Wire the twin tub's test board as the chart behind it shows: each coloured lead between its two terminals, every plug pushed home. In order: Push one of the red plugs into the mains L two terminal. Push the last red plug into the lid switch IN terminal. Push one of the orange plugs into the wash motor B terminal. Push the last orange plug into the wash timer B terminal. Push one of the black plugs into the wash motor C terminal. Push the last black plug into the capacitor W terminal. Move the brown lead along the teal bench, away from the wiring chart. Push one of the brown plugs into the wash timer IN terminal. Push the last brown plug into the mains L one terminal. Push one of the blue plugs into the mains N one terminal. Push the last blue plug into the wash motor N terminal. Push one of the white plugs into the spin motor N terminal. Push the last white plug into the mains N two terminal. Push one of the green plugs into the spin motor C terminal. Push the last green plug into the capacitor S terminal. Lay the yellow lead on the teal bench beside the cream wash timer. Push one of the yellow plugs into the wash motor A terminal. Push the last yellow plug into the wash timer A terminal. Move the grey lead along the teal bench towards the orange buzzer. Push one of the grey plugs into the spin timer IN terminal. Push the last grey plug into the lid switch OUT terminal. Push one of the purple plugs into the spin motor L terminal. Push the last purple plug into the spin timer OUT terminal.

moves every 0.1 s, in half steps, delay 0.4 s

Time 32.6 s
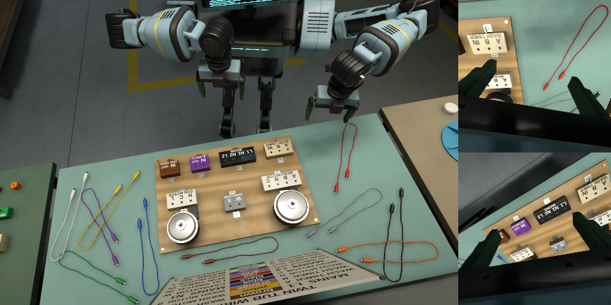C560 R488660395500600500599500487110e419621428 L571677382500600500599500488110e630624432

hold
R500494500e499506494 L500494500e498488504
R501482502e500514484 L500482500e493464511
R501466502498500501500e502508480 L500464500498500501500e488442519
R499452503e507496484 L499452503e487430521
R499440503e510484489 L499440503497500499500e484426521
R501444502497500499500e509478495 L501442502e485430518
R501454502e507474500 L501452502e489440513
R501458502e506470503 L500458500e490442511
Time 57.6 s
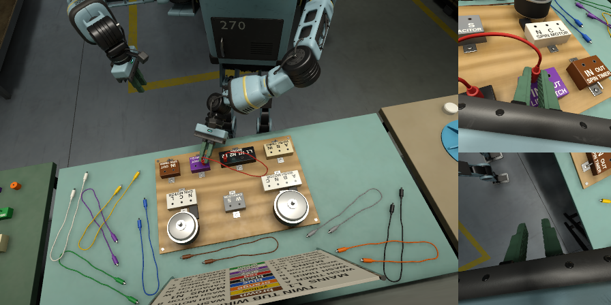C560 R417670418515599498488500401022e369627483 L467713364471548417406502534012e549647410

hold
hold
L500510500
L500502500506502499510
L501502502505500497507
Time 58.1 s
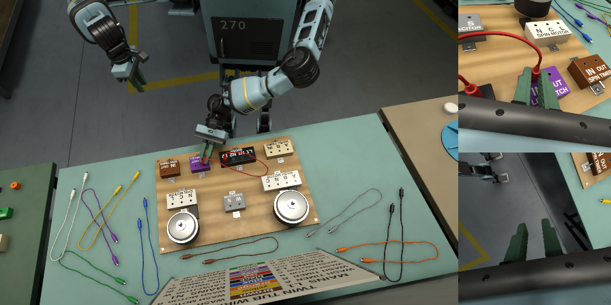C560 R417670418515599498488500401022e369626483 L467714364470547417406502534012e548648410

L500500500503500498500
hold
L502496503
L507486519e503482498
L514472536
L520454553
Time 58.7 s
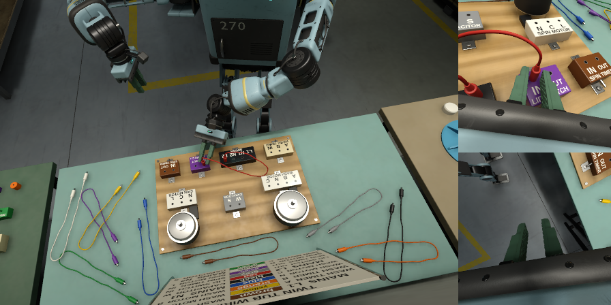C560 R417670417515599498488500401022e369627483 L467715364471549418406502535019e549647410

L522438561500500500504
L511418540
L499408510
L487414489
L480430482
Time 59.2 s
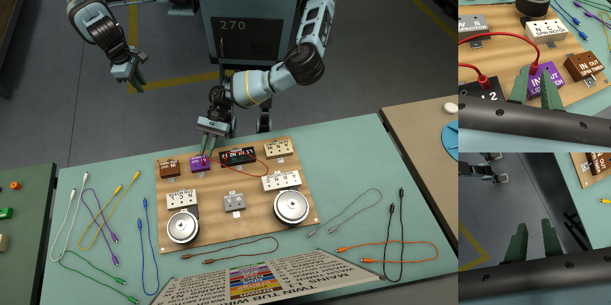C560 R417670417515599498488500401022e369626484 L470709371471549418406502535019e551642409

L478456478
L478472478
L485488486
hold
hold
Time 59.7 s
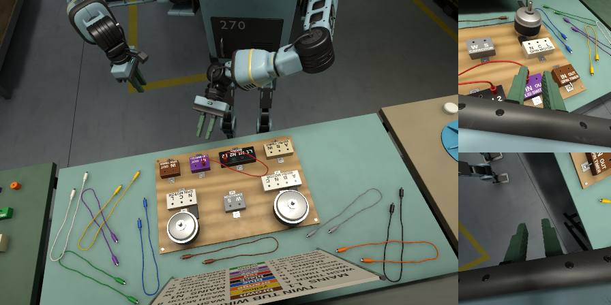C560 R417670417515599498488500401022e369626484 L469687374471549418406502535023e554628407

hold
B503501500
B513504500
B526509500
B539514500
B549518499
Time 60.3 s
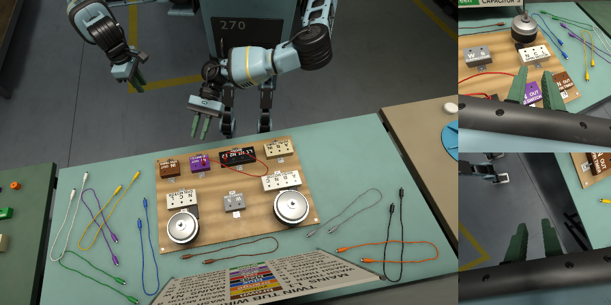C560 R417670417515599498488500401022e369626484 L466683371471549418406502535023e553627408

B556520499
B557520499
B555520500
B550518500
B541514500
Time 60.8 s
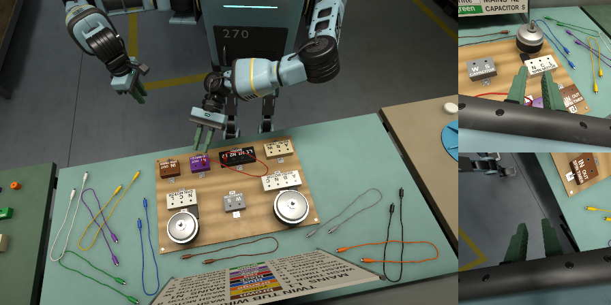C560 R420670402515599498488500401022e373626468 L469683356471549418406502535023e556627392

B529510499
B516506499
hold
hold
hold
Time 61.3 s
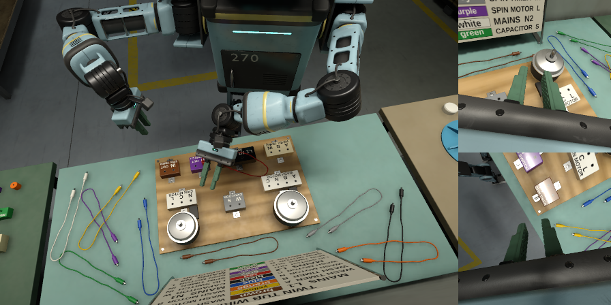C560 R427670372514599498488500401022e379626439 L475684326470550418406501535023e562627363

hold
hold
hold
hold
hold
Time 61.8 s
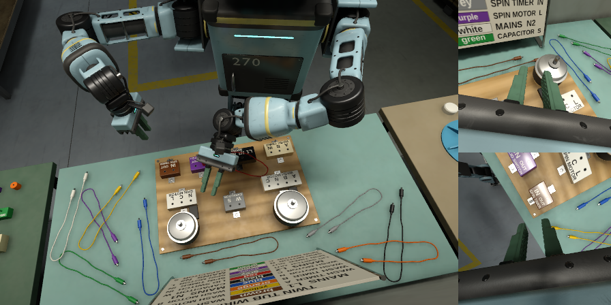C560 R427670369515599498487500401022e380626435 L476683323470549418406502535023e563627359

L527502491
L561504481502498503500
L591504470515492517500
L609504464527486535500
L615504463538480545500
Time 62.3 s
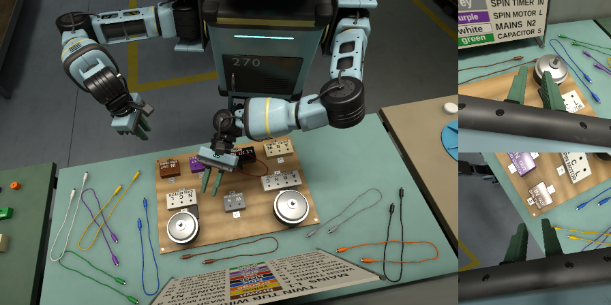C560 R427670369515599498487500401022e380626435 L476683323470549418406502535023e563627359

L616504465542476548500e647518509
L610504466544472548500
L604504467546470547500
L597504469548468544500
L595502468549466541500
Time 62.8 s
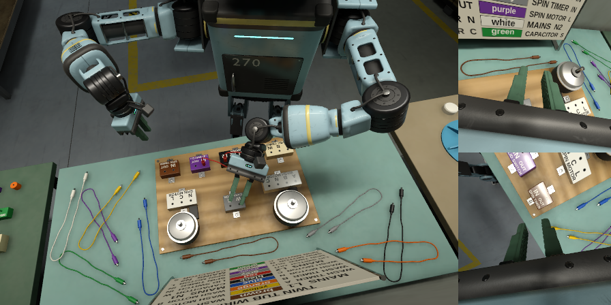C560 R427670369515599498487500401022e380626435 L500685315466556425406476524023e591629356

L593502469548466539500
L592504472550464538500
L591504470552462534500
L591504470552462530500
L593504469554460529500e533500525
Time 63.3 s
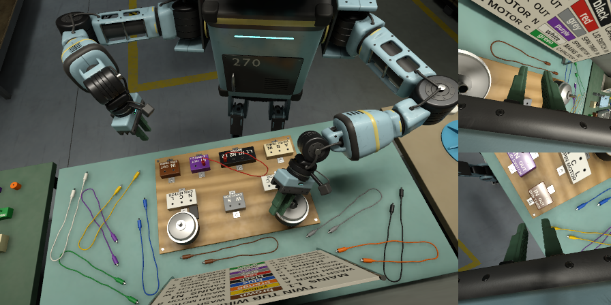C560 R427670369515599498487500401022e380626435 L527685307458569441425437479023e622633363

L594506471555460526500e524504518
L598510470555458523500e516508512
L599526472555458519500e505516504
L594542471554456517500e493522495
L586568473552458514500e478530485
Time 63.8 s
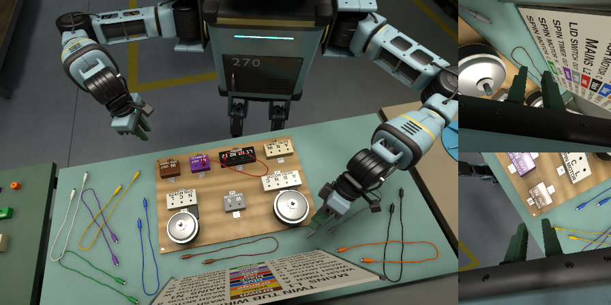C560 R427670369515599498487500401022e380626435 L552687299452578460463441428023e636634372

L563584482544464509500
L545578485534472506500
L530568492523482503500
L519550493510492501500
L511526496
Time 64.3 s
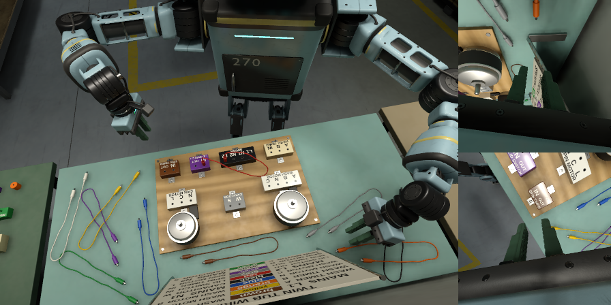C560 R427670369515599498487500401022e380626435 L578696292448584482506482402023e636639372

L504510500
hold
hold
L492518498499498505500
L482538497496498514500
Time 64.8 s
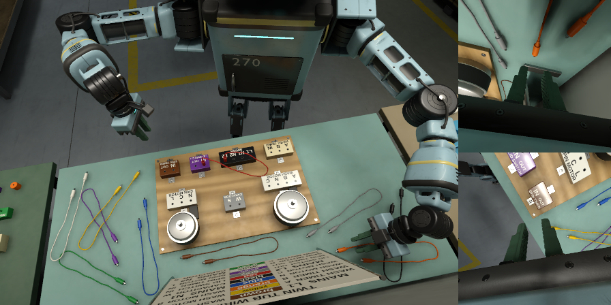C560 R427670369515599498487500401022e380626435 L586711289447584490520501402023e629647369

L476552498495498519500
L476552498496496521500
L486548499497496515500
L493542500498498508500e483524498
L497530499
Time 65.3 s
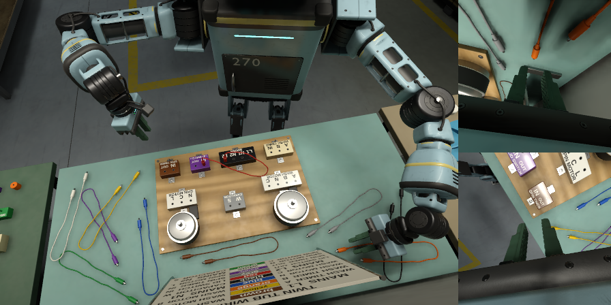C560 R427670369515599498487500401022e380626435 L584715289444582488521500402023e628651369

L498522501
L500512500
hold
hold
L500508500499500498477
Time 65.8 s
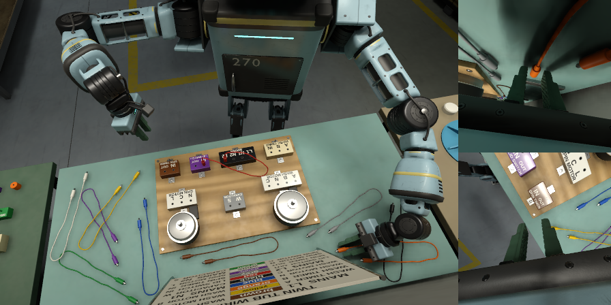C560 R427670369515599498487500401022e380626435 L580727289435575485523500403023e624659369

hold
L502508496499500498500
hold
hold
hold
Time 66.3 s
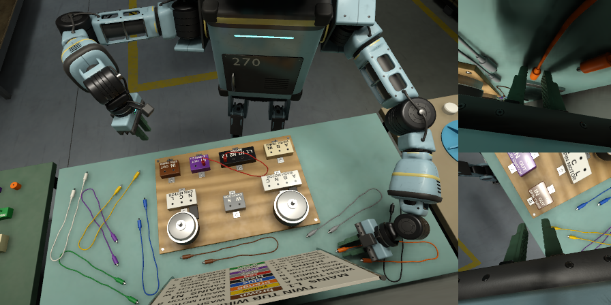C560 R427670369515599498487500401022e380626435 L580727289435574485522500403017e623660369

L497482499
L495452503496500498500
L491416508482510492500
L490400515469520486500
L488394519458528480500e563432528
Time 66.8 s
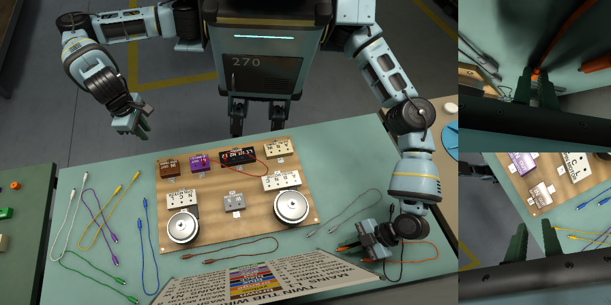C560 R427670369515599498487500401022e380626435 L580727289434574485522500402012e623660369

L486398520451532475500e554434529
L478410526451534471500e543444530
L470420536452534470500e534452527
L461444548455534466500
L455462558457534465500
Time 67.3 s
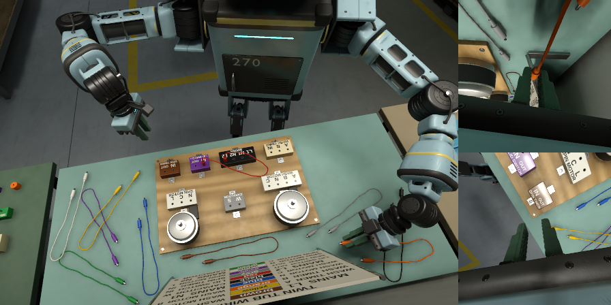C560 R427670369515599498487500401022e380626435 L578706292440577477509478403012e637647375

L450476561456536463500
L449492564458536460500
L448500565461534458500
L448500565462534455500
L449502567464534454500
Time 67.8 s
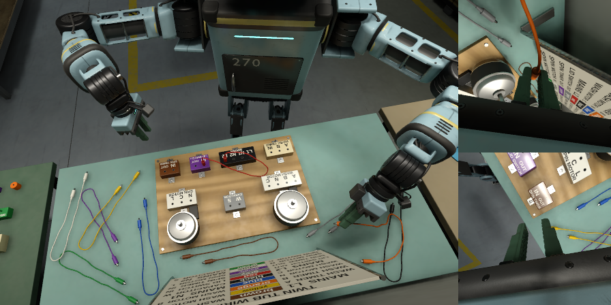C560 R427670369515599498487500401022e380626435 L569688302454579459468442425012e646635381

L449502567466532453500e459488461
L447504568469532451500
L444506570472532447500
L441516574473530446500
L442530575476528447500
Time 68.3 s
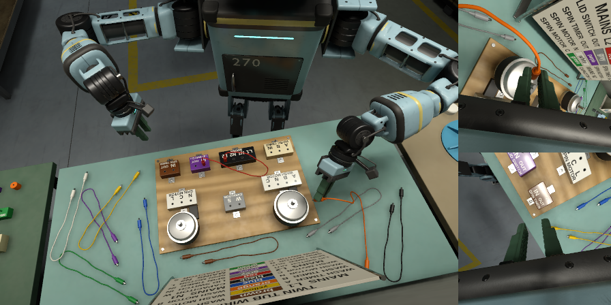C560 R427670369515599498487500401022e380626435 L556687320470576443426444464012e644633379

L450542566481522456500
L460546554486518464500
L472542539492510479500
L481536527498504489500
L490522515
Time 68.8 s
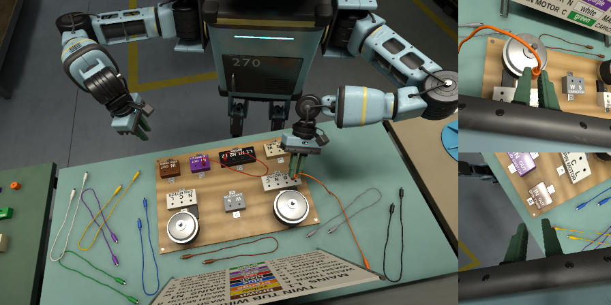C560 R427670369515599498487500401022e380626435 L541690339487570430402482500012e621631363

hold
hold
hold
L519504489498500501500
L539512480e545492511
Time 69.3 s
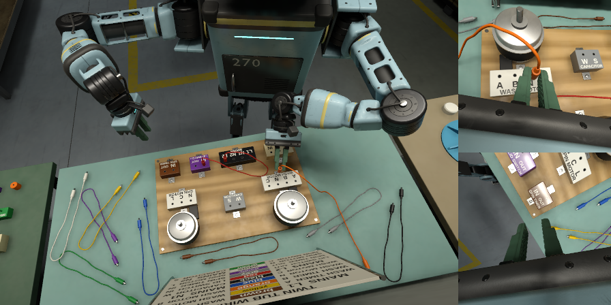C560 R427670369515599498487500401022e380626435 L533700348493567426400501510012e602637357

L542528478499500503500e546500512
L532540484499500503500
L516544491498500501500
L503536498
L498528501
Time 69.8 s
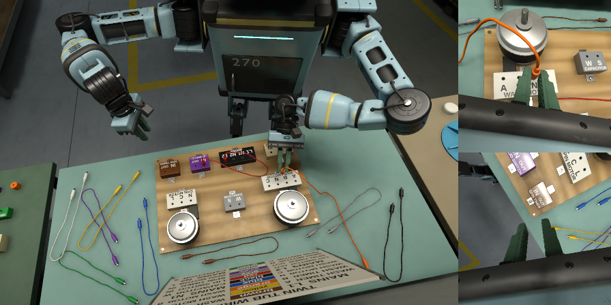C560 R427670369515599498487500401022e380626435 L537701346493567426400500509012e606637358

L498522501
L500522500
L502520499
hold
L498508501
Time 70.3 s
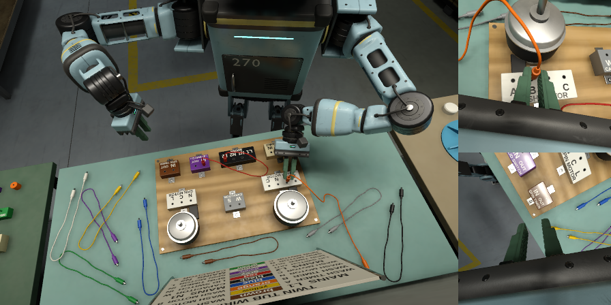C560 R427670369515599498487500401022e380626435 L541711344492566425400499510012e610642359

hold
hold
L500512500
L500518500
L500522500
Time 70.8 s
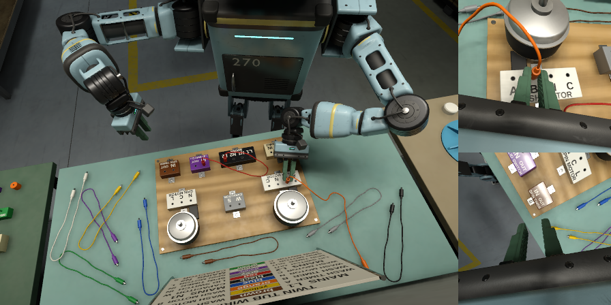C560 R427670369515599498487500401022e380626435 L542714344493565424400500509012e609644359

L500526500
hold
hold
hold
hold
